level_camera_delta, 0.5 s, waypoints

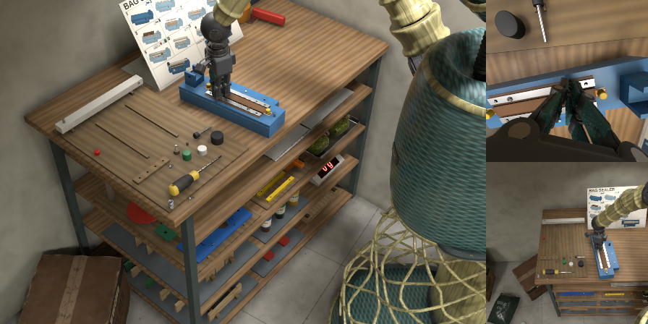R -62 1196 1527, 4 100 2, -46 0 89, 7. Base. Camera 1276, 0 70 71, 100 0 0

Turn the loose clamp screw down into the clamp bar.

R500500500500500500512 B500500500
